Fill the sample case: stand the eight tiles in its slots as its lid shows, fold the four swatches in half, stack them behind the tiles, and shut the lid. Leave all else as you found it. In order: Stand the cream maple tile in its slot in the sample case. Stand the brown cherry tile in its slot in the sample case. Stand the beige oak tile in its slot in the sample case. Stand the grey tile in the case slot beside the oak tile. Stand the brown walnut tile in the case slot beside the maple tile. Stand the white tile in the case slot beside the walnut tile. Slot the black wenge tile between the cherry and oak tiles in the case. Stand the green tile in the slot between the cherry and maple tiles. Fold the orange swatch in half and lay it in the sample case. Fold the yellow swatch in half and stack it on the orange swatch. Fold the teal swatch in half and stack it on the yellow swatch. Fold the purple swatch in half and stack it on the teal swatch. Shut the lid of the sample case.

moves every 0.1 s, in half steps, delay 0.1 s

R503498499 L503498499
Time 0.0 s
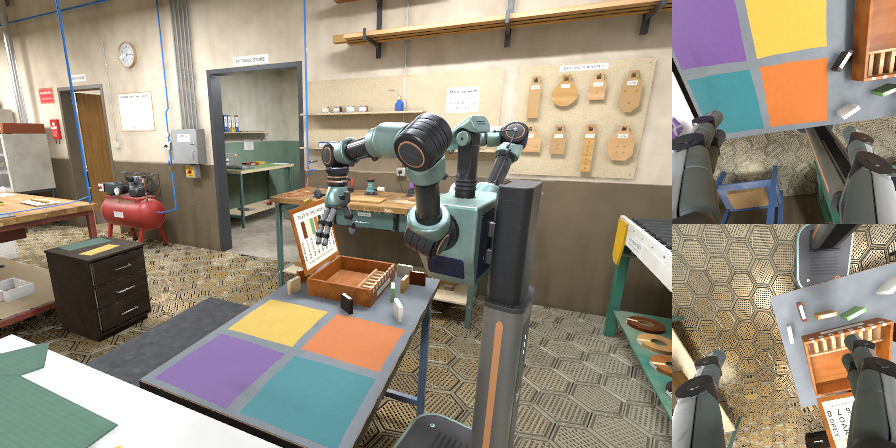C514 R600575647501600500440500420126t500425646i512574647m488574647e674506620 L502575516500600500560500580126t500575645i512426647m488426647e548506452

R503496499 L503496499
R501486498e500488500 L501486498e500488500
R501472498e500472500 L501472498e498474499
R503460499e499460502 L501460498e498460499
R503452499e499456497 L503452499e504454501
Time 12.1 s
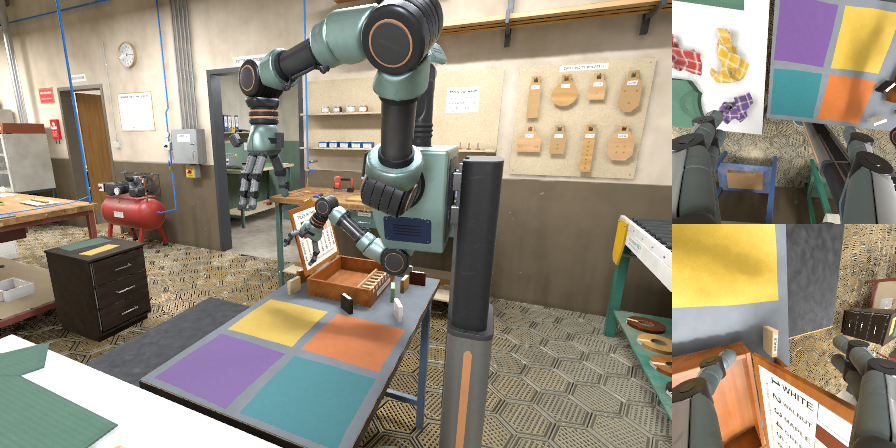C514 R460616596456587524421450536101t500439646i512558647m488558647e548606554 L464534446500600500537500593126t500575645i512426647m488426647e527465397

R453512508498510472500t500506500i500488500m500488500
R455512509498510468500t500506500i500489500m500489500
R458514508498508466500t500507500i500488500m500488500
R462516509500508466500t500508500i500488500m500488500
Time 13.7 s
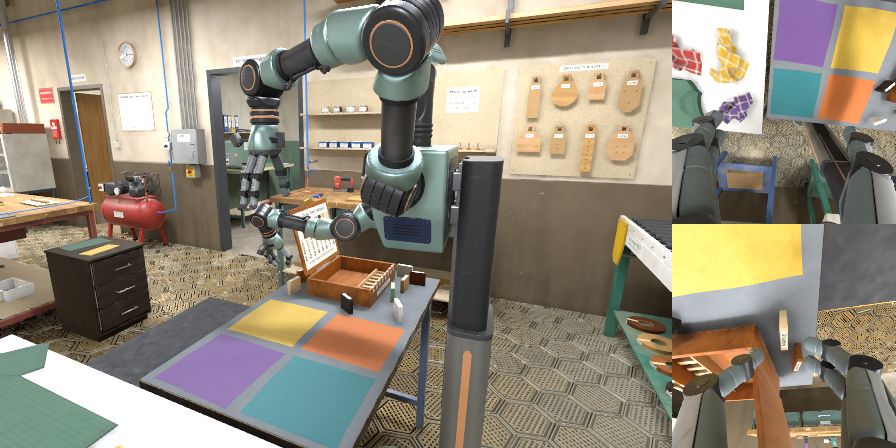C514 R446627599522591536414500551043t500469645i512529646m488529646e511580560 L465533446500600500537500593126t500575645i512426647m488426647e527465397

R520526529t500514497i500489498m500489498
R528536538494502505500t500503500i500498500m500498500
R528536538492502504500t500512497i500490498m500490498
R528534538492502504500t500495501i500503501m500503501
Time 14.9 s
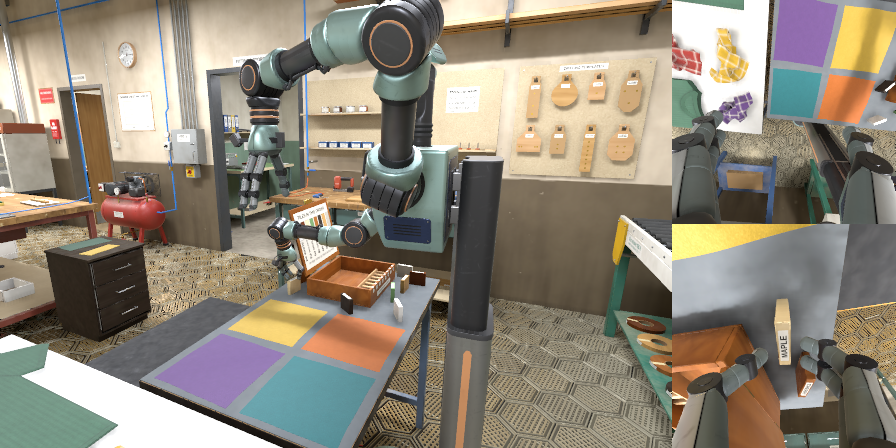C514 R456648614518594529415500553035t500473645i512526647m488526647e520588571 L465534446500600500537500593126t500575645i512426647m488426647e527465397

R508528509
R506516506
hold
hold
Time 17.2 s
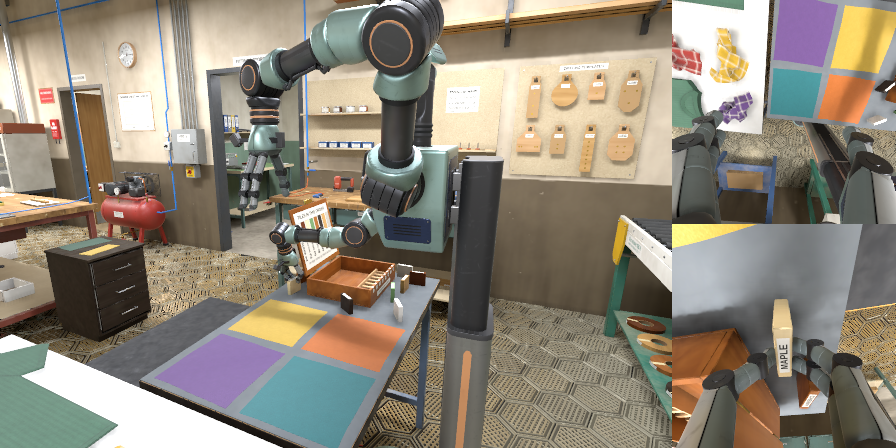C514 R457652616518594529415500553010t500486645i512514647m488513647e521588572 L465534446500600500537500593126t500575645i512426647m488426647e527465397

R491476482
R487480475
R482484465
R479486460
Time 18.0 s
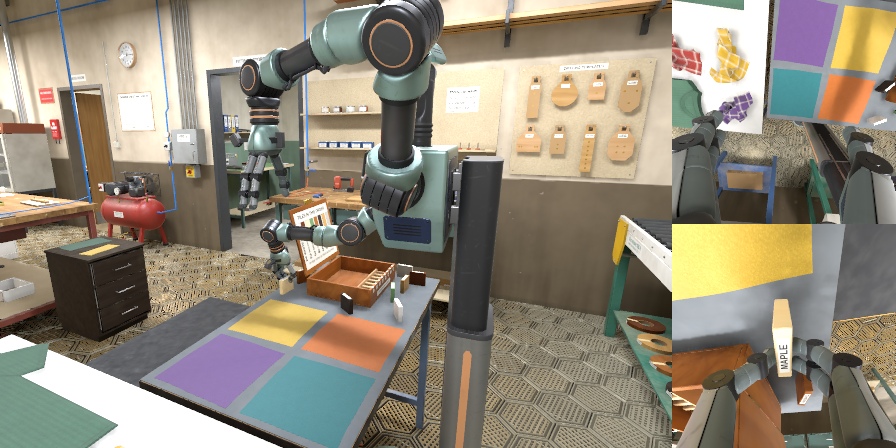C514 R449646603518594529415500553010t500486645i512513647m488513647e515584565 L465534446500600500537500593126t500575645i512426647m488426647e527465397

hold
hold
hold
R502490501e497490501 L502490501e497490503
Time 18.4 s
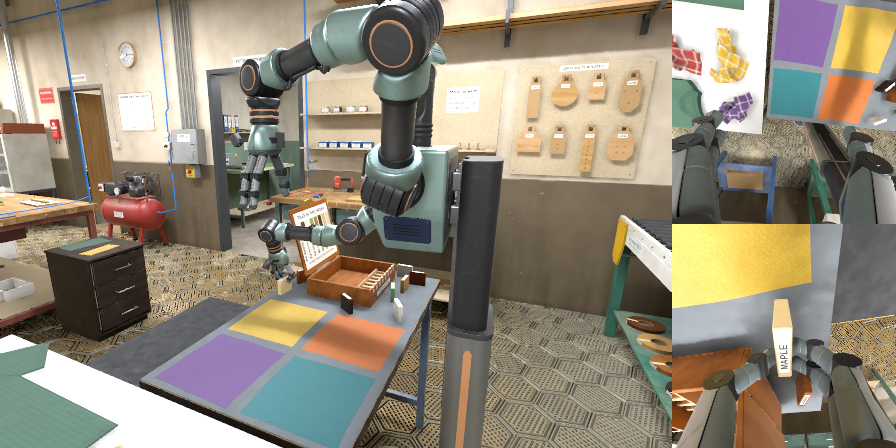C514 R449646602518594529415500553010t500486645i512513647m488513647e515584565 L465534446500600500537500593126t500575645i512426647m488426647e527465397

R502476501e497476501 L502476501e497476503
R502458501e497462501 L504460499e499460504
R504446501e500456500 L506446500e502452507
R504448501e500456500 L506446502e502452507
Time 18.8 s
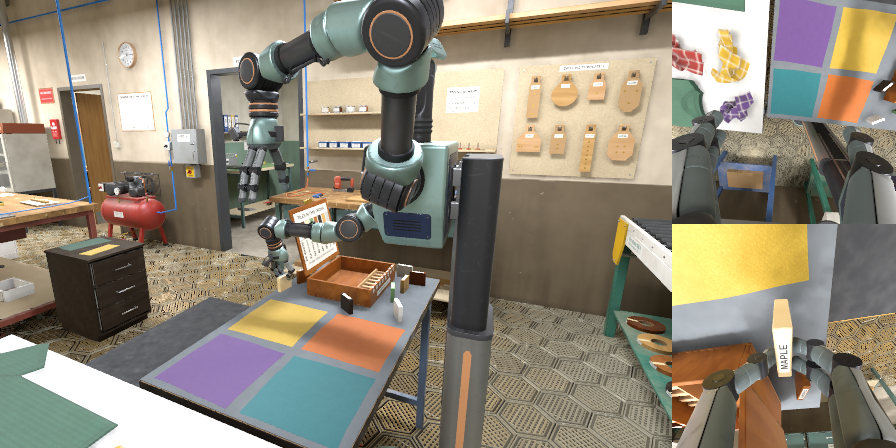C514 R449640603518594529415500553010t500486645i512513647m488513647e515578565 L465528446500600500537500593126t500575645i512426647m488426647e528459397

R504450501e498456499 L504450501e500452506
R502454501e497454501 L502456501e497454503
R502456501e497454501 L502458501e496456501
R502458501e497454501 L502458501e496456501
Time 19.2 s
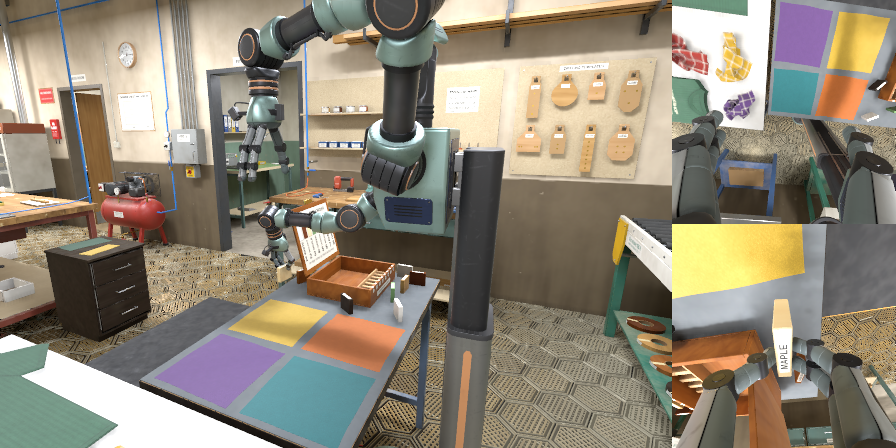C514 R449630603518594529415500553010t500486645i512513647m488513647e515569565 L465518446500600500537500593126t500575645i512426647m488426647e528449398

R503456499e497456501 L504456501e497456501
R504456499e497456501 L504456501e497456503
R504462501e497456501 L504462501e494458498
R504474501e497458503 L504474499e489466494
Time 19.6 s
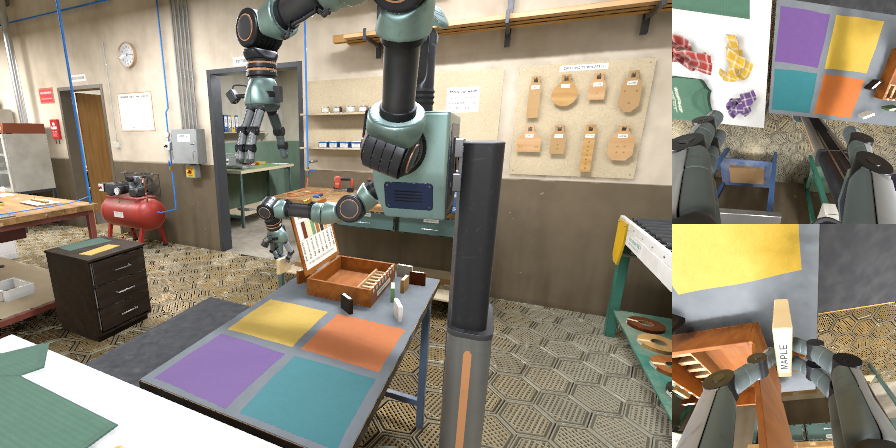C514 R449622602518594529415500553010t500486645i512513647m488513647e515561565 L465509446500600500537500593126t500575645i512426647m488426647e528441398

hold
hold
hold
hold
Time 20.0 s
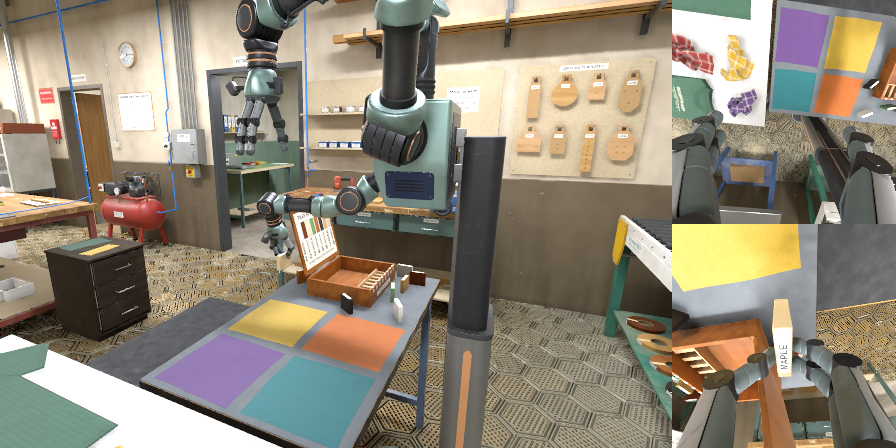C514 R449620602518594529415500553010t500486645i512513647m488513647e515558565 L465508446500600500537500593126t500575645i512426647m488426647e527439397

hold
R521500492498496508500
R538504485495490515500
R553506479493486521500
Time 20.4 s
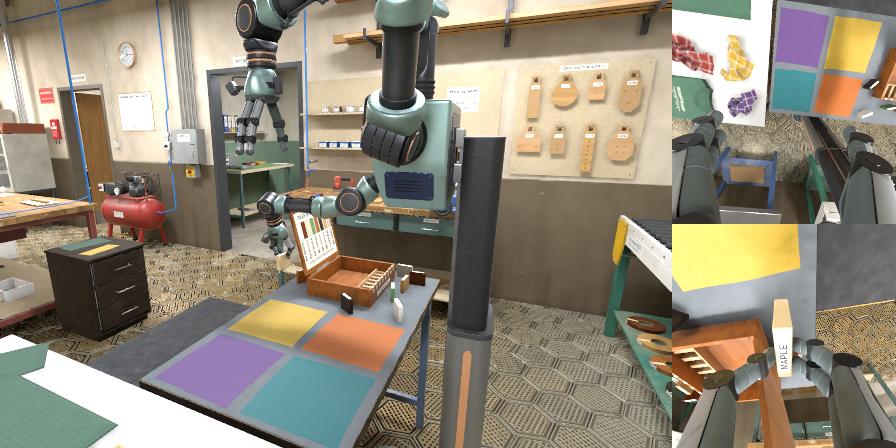C514 R451620602515595528414498551010t500486645i512513647m488513647e522564562 L465507446500600500537500593126t500575645i512426647m488426647e527439396

R560504481493484523500
R569508482493480521500
R573508488494474519500
R569506495496470513500
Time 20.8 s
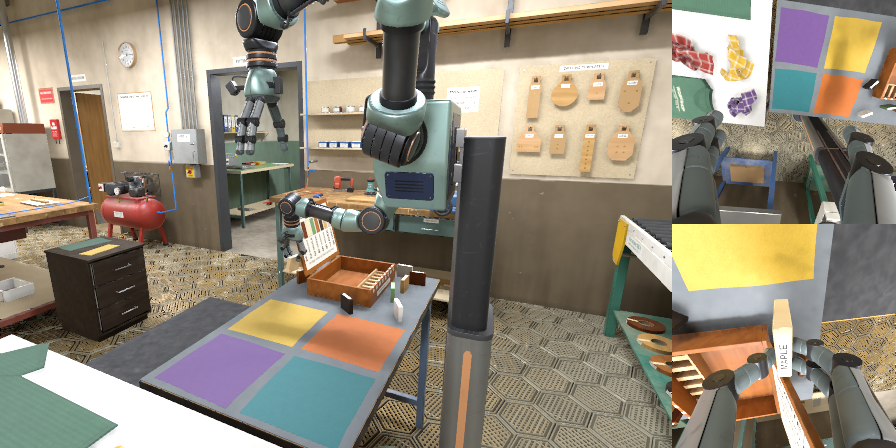C514 R463622597496597524409486540010t500486645i512513647m488513647e542577556 L465507446500600500537500593126t500575645i512426647m488426647e527439397

R568506503498468508500 L501498503
R567506509499466502500
R565506512500464500500
R565506512500462500500
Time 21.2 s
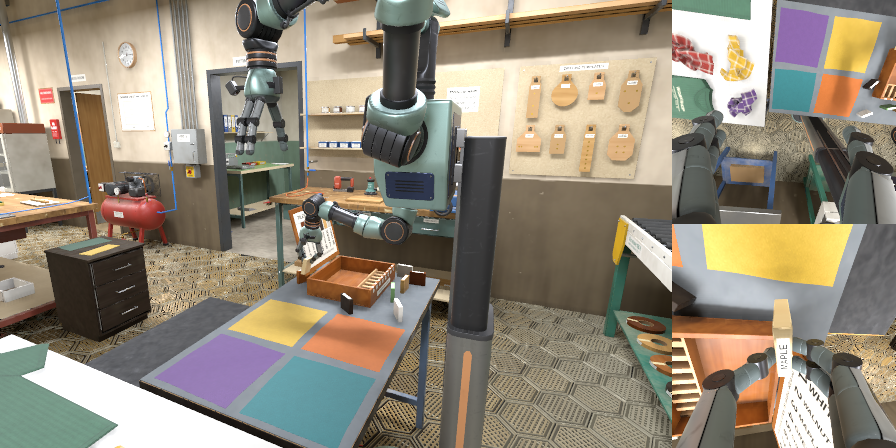C514 R476623598486597521403482518010t500486645i512513647m488513647e559582558 L465507446500600500537500593126t500575645i512426647m488426647e527439397

R568504511500462500500
R568504511500464500500
R567504513500464500500
R567506513500464500500
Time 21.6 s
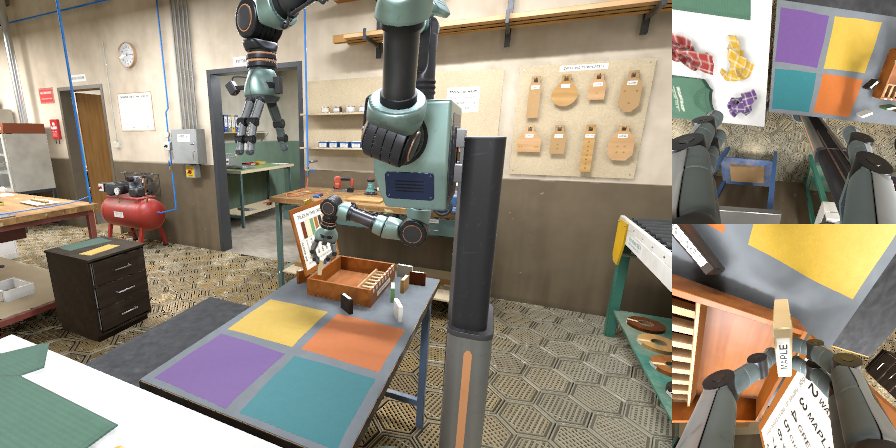C514 R489624600481597517402482492010t500486645i512513647m488513647e576583565 L465507446500600500537500593126t500575645i512426647m488426647e527439397

R565506512502462501500
R564506510502464501500
R560504509504464501500
R556504507506464500500
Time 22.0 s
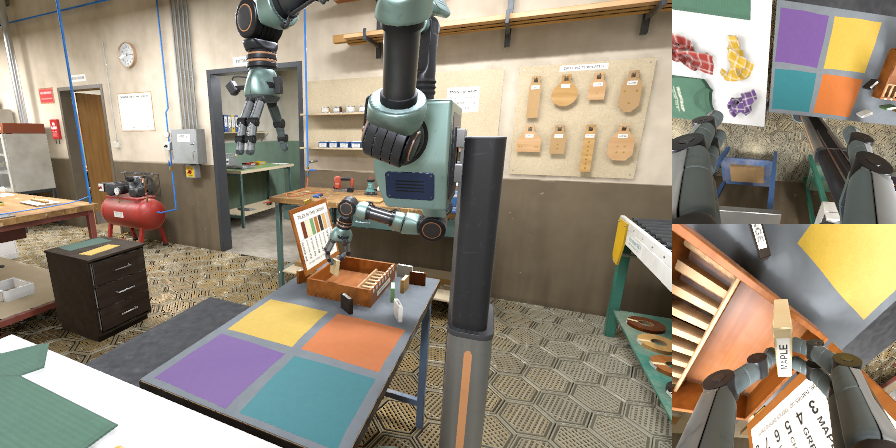C514 R502626602477596512408482466010t500486645i512513647m488513647e594578576 L465507447500600500537500593126t500575645i512426647m488426647e526439397

R554506507509464499500
R553506506509464499500
R551506506509466499500
R551504506511466499500
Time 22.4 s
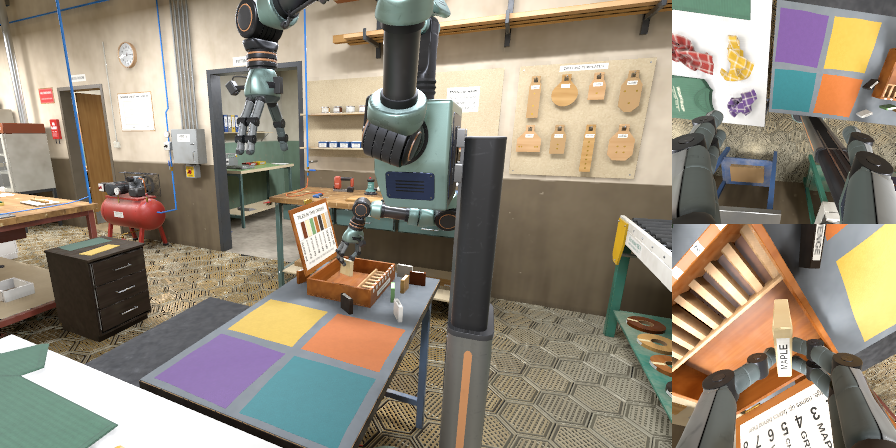C514 R513627604474596512419485443010t500486645i512513647m488513647e608570585 L465507446500600500537500593126t500575645i512426647m488426647e526439397

R551506506511464499500
R549506505511464499500
R551506506511464499500
R551504506511466499500
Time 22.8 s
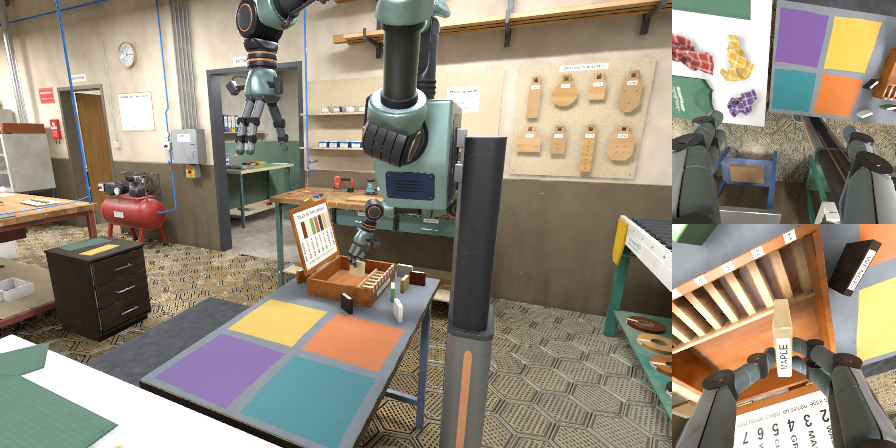C514 R523628605472595512437491423010t500486645i512513647m488513647e619558594 L465507447500600500537500593126t500575645i512426647m488426647e526439397

R551504506509464499500
R547504504509466499500
R532504504506478500500
hold
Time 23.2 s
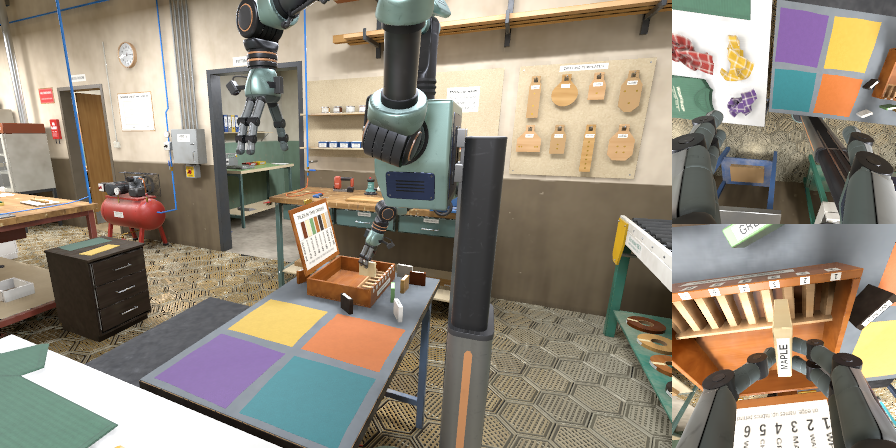C514 R533630606470595512457497410010t500486645i512513647m488513647e624543605 L465507447500600500537500593126t500575645i512426647m488426647e527439397

hold
Rt500515494i500486494
hold
hold
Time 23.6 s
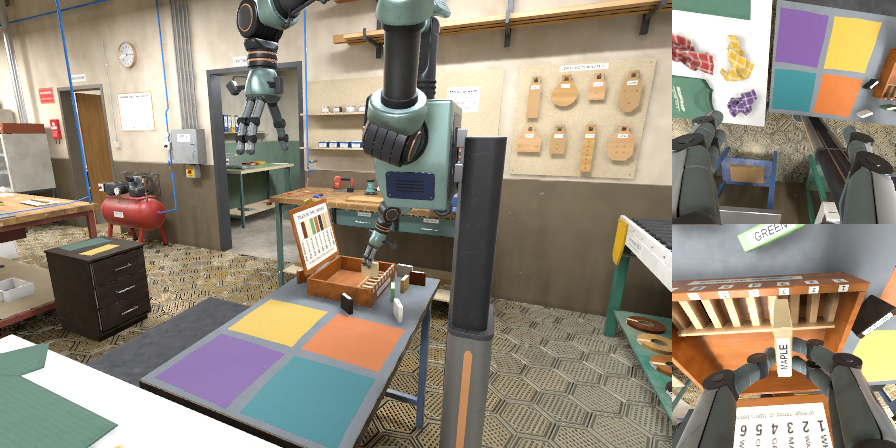C514 R533630606469594512458497409010t500486645i512513647m488513647e624542605 L465507447500600500537500593126t500575645i512426647m488426647e527439397

R499508497502498501500
R497518497
R499522496
R499520496499500502500
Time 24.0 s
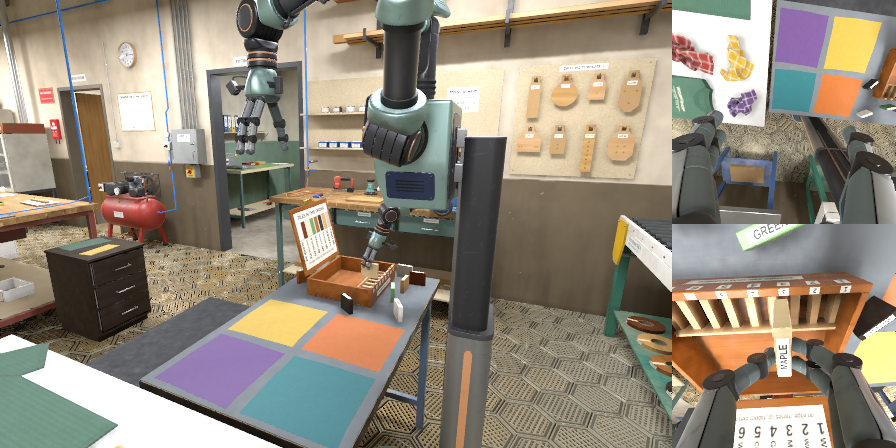C514 R533632606469594512459498409010t500486645i512513647m488513647e624548599 L465507447500600500537500593126t500575645i512426647m488426647e527439397

R503520497
R503520499
R503520499
R503518499
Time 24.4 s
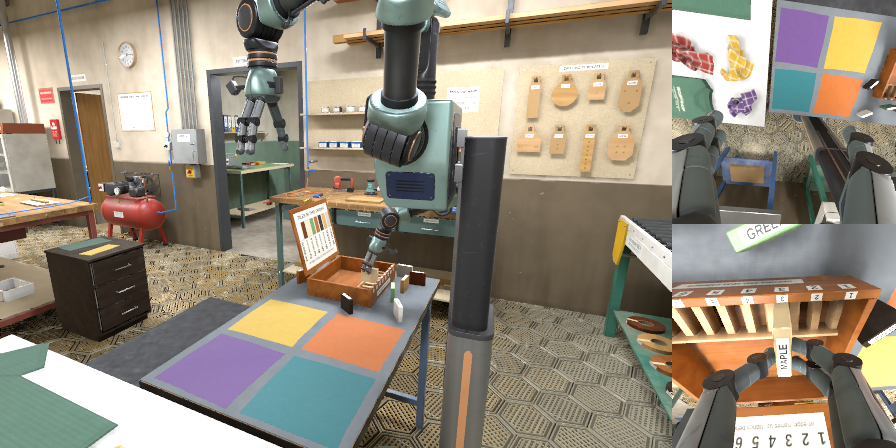C514 R533637606468594512459497409010t500486645i512513647m488513647e625552594 L465507447500600500537500593126t500575645i512426647m488426647e527439397

R503512499
hold
hold
hold
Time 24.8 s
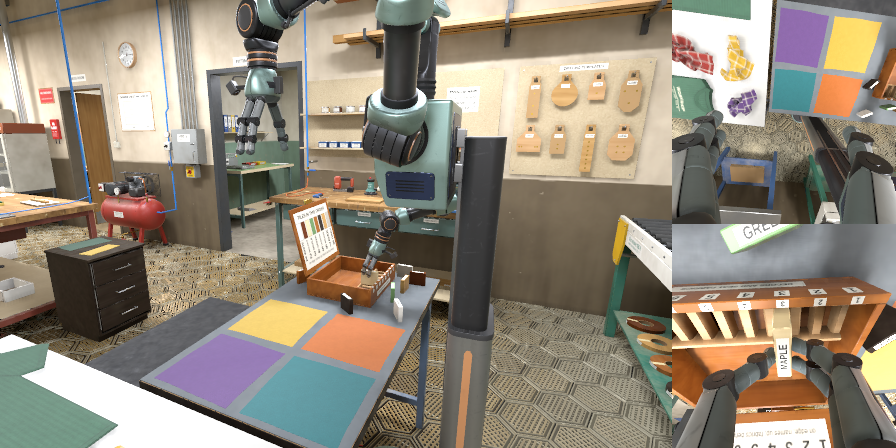C514 R533639606468594512459498409010t500486645i512513647m488513647e625553592 L465507447500600500537500593126t500575645i512426647m488426647e527439397

R503502497
R506506495
R506510495
R505514497
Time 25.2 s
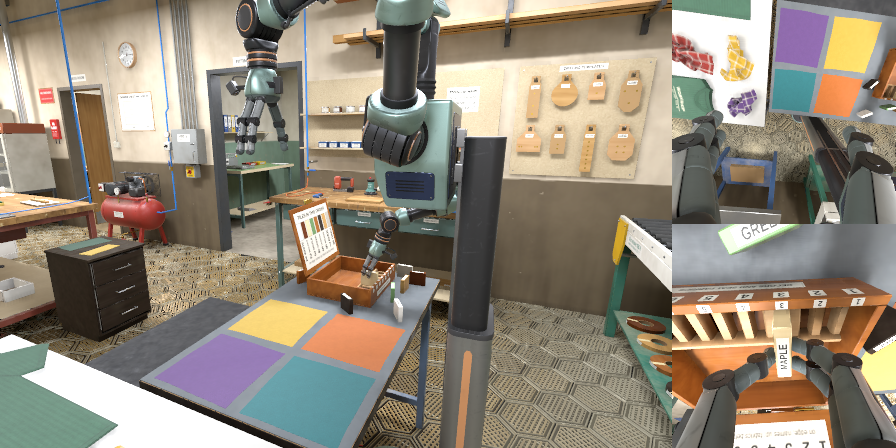C514 R533640605468594512459497409010t500485645i512513647m488513647e625554591 L465507447500600500537500593126t500575645i512426647m488426647e527439397

R505516497
R505516497
R505516497
R507516498
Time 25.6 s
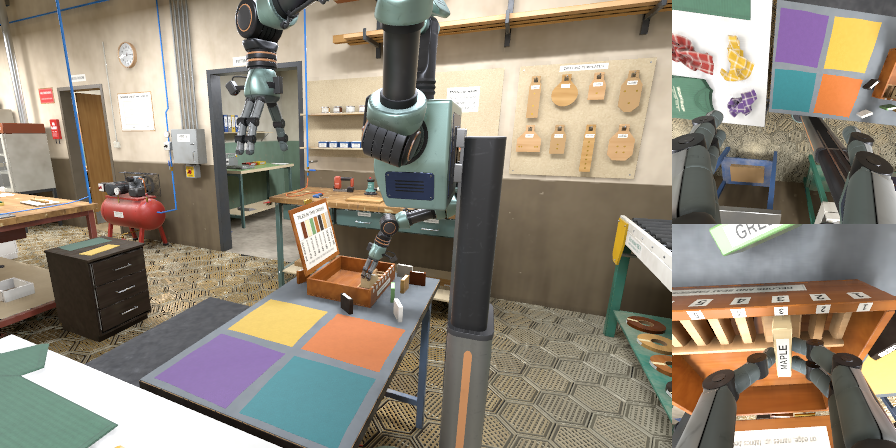C514 R533644605468594512459497409010t500485645i512513647m488513647e624557587 L465507447500600500537500593126t500575645i512426647m488426647e527439397

R507518498
R506520500
R507522498
R505520497
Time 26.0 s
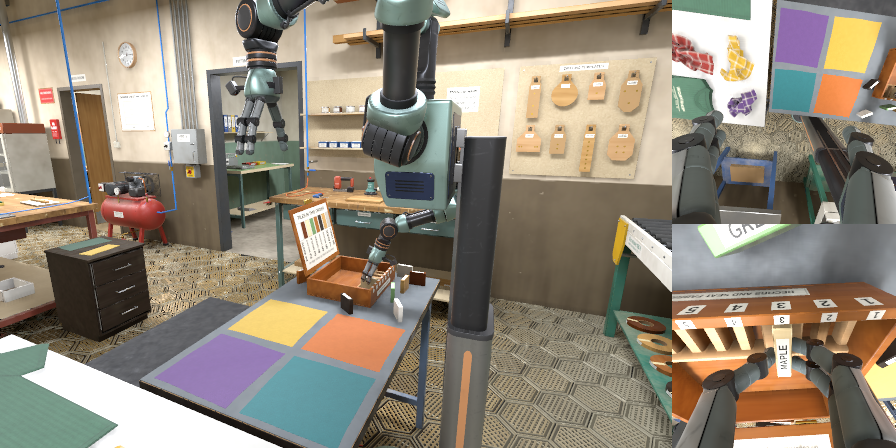C514 R533647605468594512459497409010t500485645i512513647m488513647e623560584 L465507447500600500537500593126t500575645i512426647m488426647e527439397

R505512497
hold
hold
R506502500t500512495i500490496m500490496
Rt500504499i500497499m500497499
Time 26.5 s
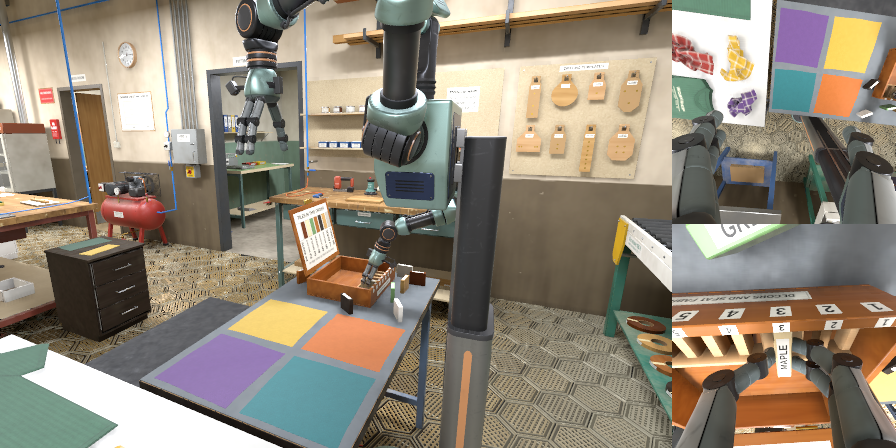C514 R533649605468594512459498409011t500485645i512513647m488513647e622561583 L465507447500600500537500593126t500575645i512426647m488426647e527439397

Rt500499500i500501500m500501500
Rt500498500i500502500m500502500
R504490499t500497500i500503500m500503500
R503476499t500496500i500504500m500504500
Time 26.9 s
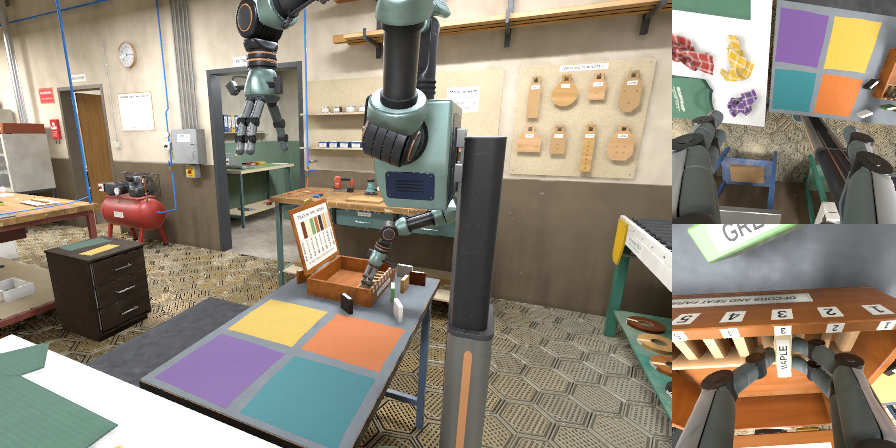C514 R534648605468594512459498409016t500482646i512516647m488516647e623561583 L465507446500600500537500593126t500575645i512426647m488426647e527439397

R500460500t500495500i500505500m500505500
R500452500t500497500i500503500m500503500
R492446504t500493500i500508500m500508500
R485448508
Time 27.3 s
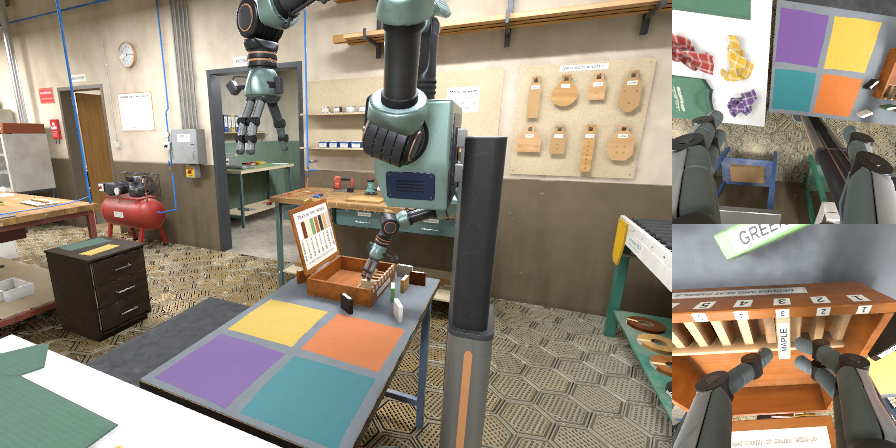C514 R533640605468594512459498409026t500478646i512521647m488520647e625554591 L465507446500600500537500593126t500575645i512426647m488426647e527439397

R487464506
hold
hold
hold
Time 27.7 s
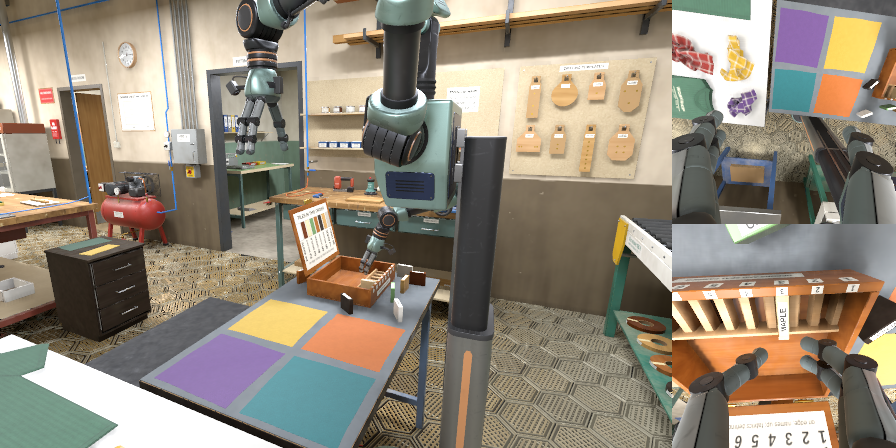C514 R531635606468594512459498409036t500473646i512526647m488526647e624551596 L465507447500600500537500593126t500575645i512426647m488426647e527439397

hold
hold
B502502505
B508508520
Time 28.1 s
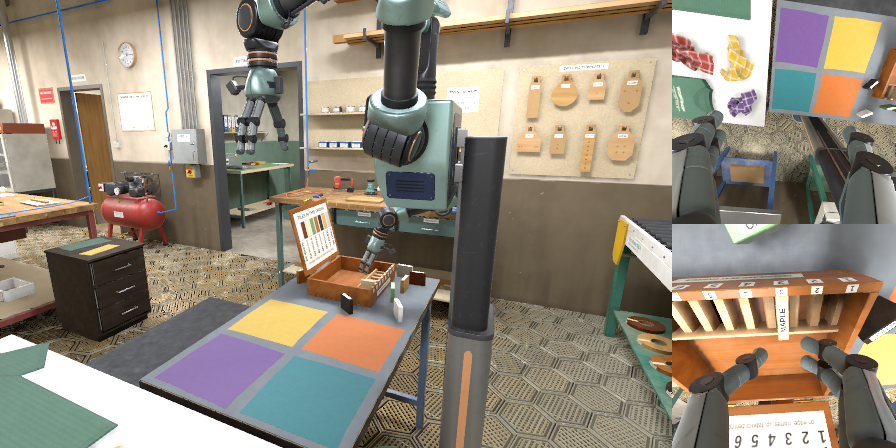C514 R531636606468594512459497409036t500473646i512526647m488526647e623551596 L465507446500600500536500593126t500575645i512426647m488426647e527439397

R499498497 B515515538
B521521551
B522523554
B519519545
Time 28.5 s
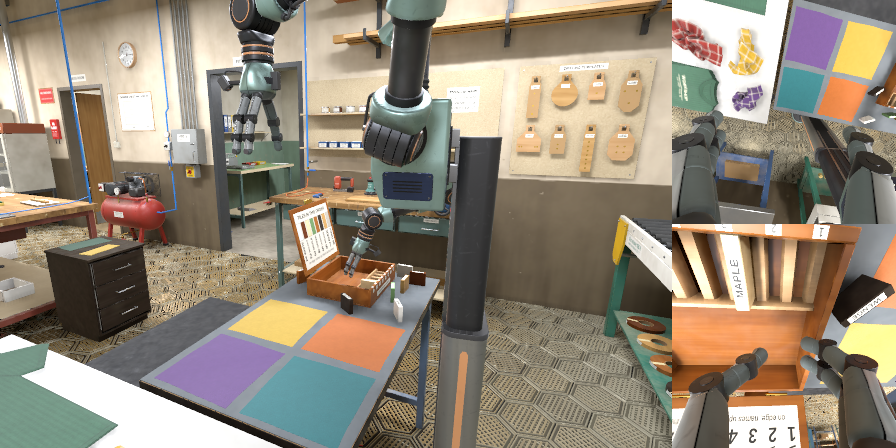C514 R508635596467594507471497404036t500473646i512526647m488526647e601552597 L463507429500600500524500597126t500575645i512426647m488426647e530439387

B511512529
hold
hold
hold
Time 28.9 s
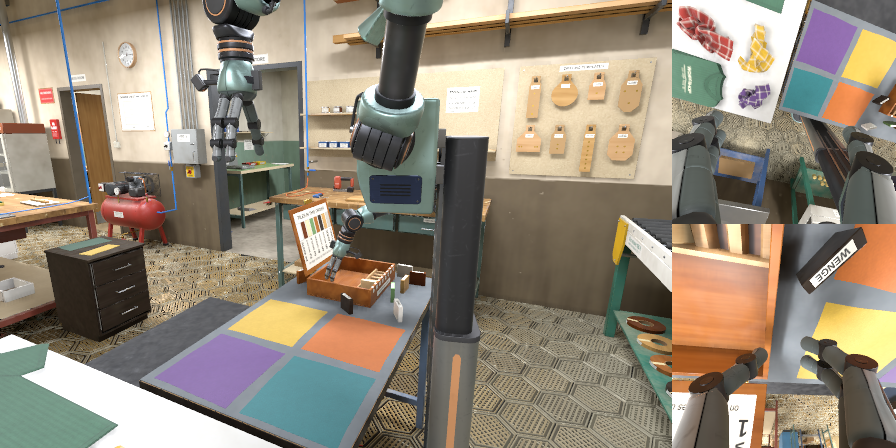C514 R498635590467594506476498403036t500473646i512526647m488526647e591551597 L462508421500600501519499598126t500575645i512426647m488426647e532439384

hold
hold
hold
hold
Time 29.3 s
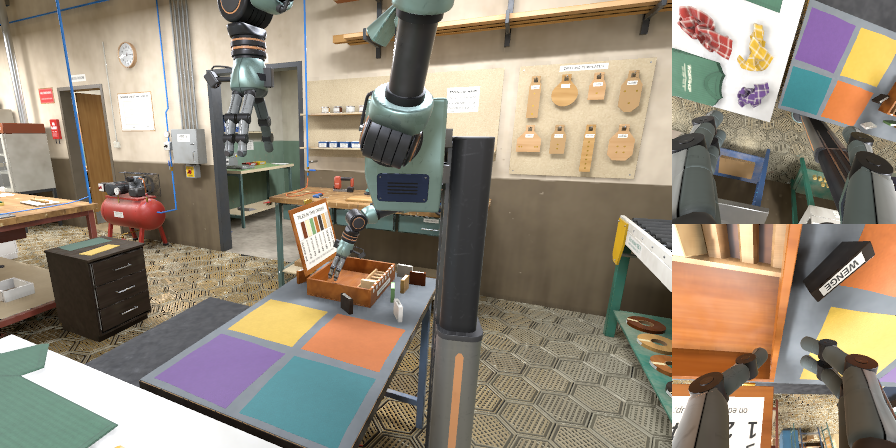C514 R499636591467594506476497403036t500473646i512526647m488526647e592552597 L462507422500600500519500598126t500575645i512426647m488426647e532439385

hold
hold
hold
R489492501498514499500t500499500i500501500m500501500
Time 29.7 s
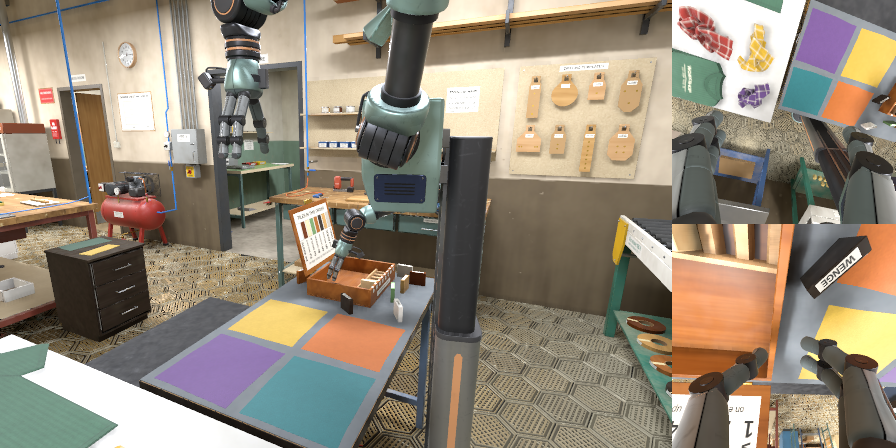C514 R499635591467594506476497403036t500473646i512526647m488526647e592552597 L462507422500600500519500598126t500575645i512426647m488426647e531439384

R473484500498530499500
R463480499497538501500
R465482497497538501500
R466482500497536501500
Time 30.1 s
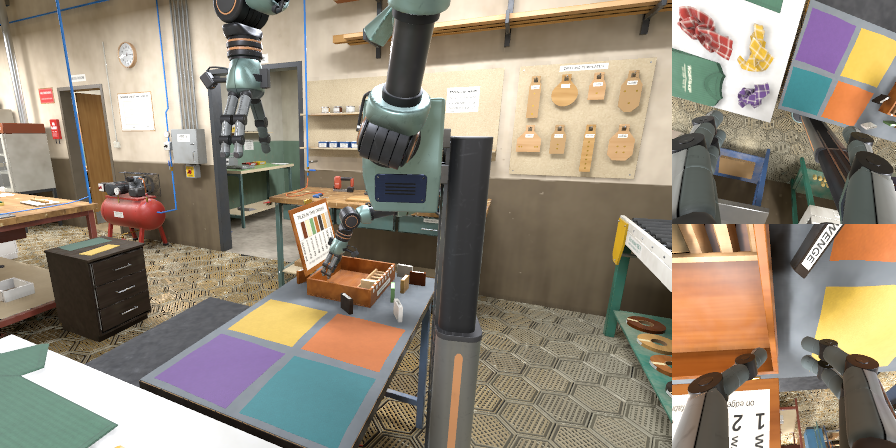C514 R492632591468594512454495411037t500472646i512527647m488527647e588560591 L462507422500600500519500598126t500575645i512426647m488426647e532439385

R470480501498536499500
R470480503498538499500
R468482500497538501500
R466482500497536501500
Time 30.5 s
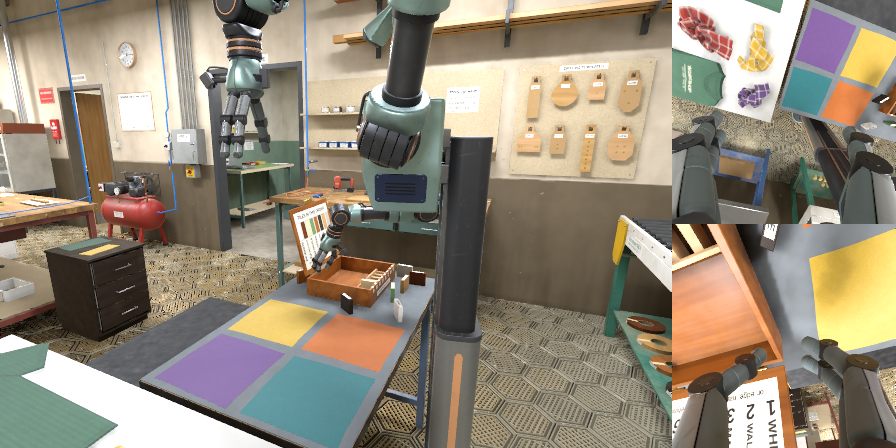C514 R486629592472594518432494427037t500472646i512527647m488527647e581568584 L462507422500600500519500598126t500575645i512426647m488426647e532439385

R466480500498536499500
R466480500498536499500
R466482500497538501500
R468482502497538501500
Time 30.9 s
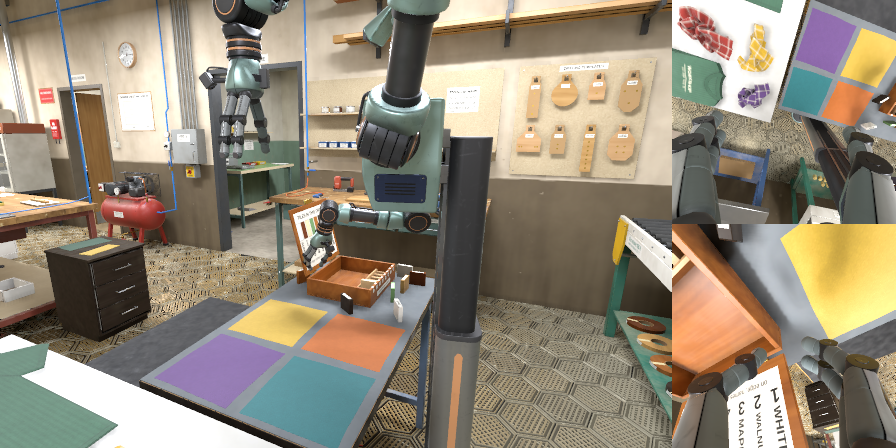C514 R479625592477595523416492447037t500472646i512527647m488527647e571576576 L462507422500600500519500598126t500575645i512426647m488426647e532439385

R467482504500538500500
R467482506502536501500
R466482508502536501500
R465484510504536499500
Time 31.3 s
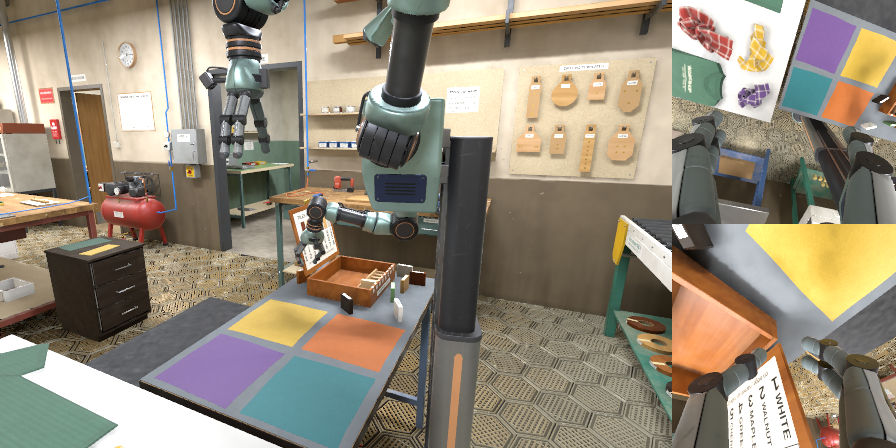C514 R472622593484595528405492471037t500472646i512527647m488527647e559581569 L462507422500600500519500598126t500575645i512426647m488426647e532439385

R465484512506536500500
R464484514508536501500
R464484514509536499500
R464484514509536499500
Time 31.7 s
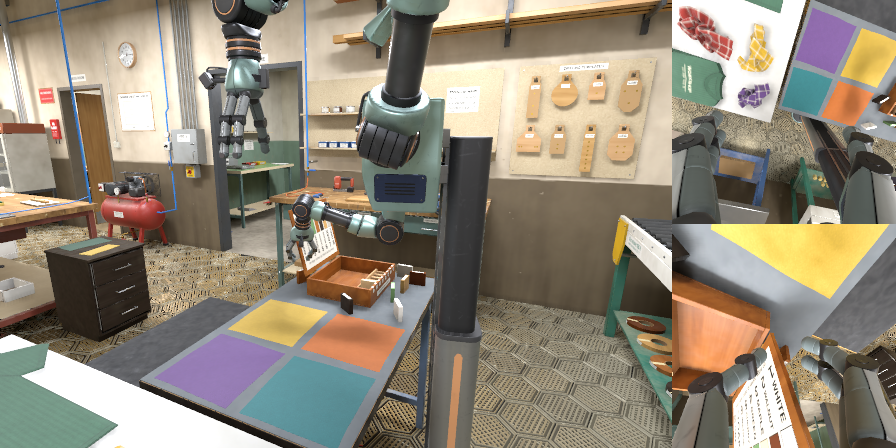C514 R464619596493593536400494496037t500472646i512527647m488527647e545582563 L462507422500600500519500598126t500575645i512426647m488426647e532439384

R464484514508536501500
R464484514508536501500
R464484516508536501500
R464484516509536499500
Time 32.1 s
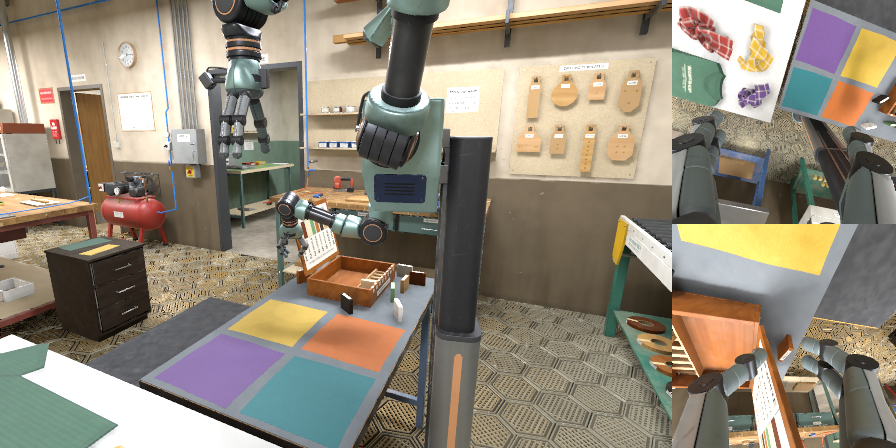C514 R456616599503591541403493521037t500472646i512527647m488527647e531581560 L462507422500600500519500598126t500575645i512426647m488426647e532439384

R464484516509536499500
R464482514508536501500
R466484514506534500500
R481490508504522501500
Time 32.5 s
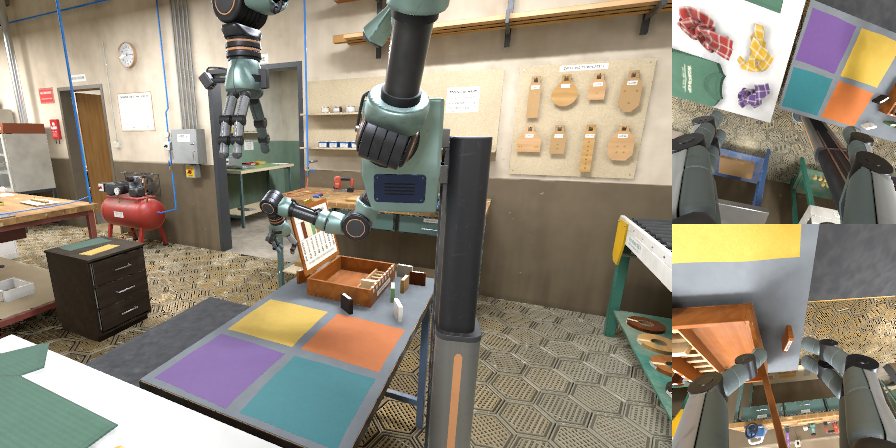C514 R449613602515588544411492545037t500472646i512527647m488527647e517576560 L462507422500600500519500598126t500575645i512426647m488426647e532439384

hold
R504498501
hold
hold
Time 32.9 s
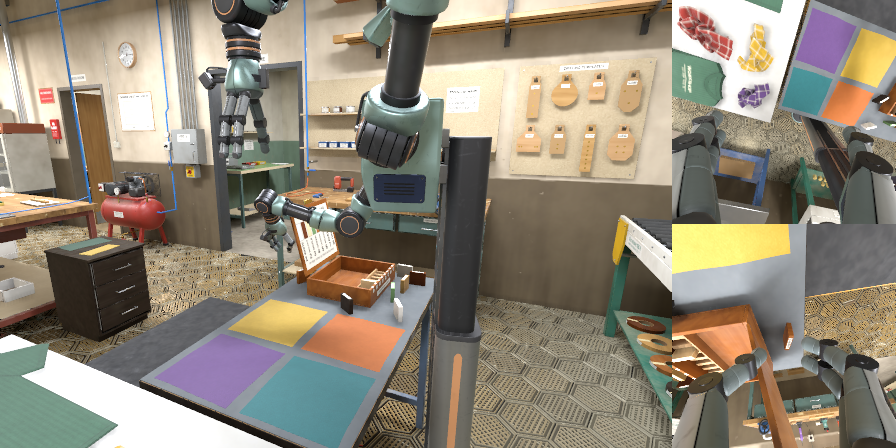C514 R448612602516588544413492548037t500472646i512527647m488527647e515575561 L462507422500600500519500598126t500575645i512426647m488426647e532439384

hold
R500502500 L500502500
R500512500e496512499 L502512501e497512501
R503526499e496528499 L504526501e499528502
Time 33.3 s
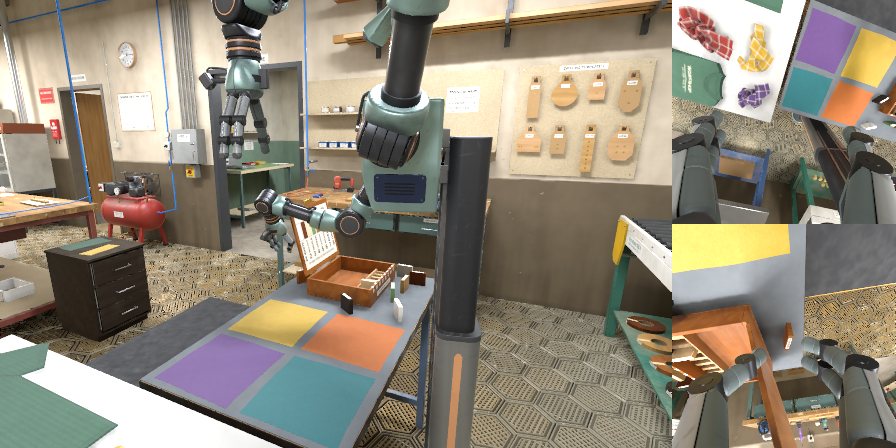C514 R448613602516588544413491548037t500472646i512527647m488527647e515576561 L462508422500600500519500598126t500575645i512426647m488426647e532440384

R504540499e498540499 L504540501e497540501
R504552501e500544500 L504550501e493546496
R502554501e498544499 L504552501e494548494
R502546501e498542499 L503546499e496544499
